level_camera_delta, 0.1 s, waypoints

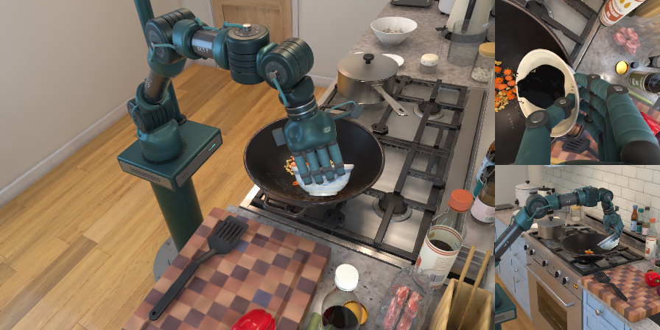R 105 536 556, 26 95 -18, 0 -19 -98, 0, tips 0 -8 144, 35 2 144, 12 7 147, -12 7 146, -35 -1 144. Camera 1655, -7 66 75, 99 10 0

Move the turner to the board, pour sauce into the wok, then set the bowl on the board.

R501499501501501500501t500522487i500497499m500489496r500489495l500495497
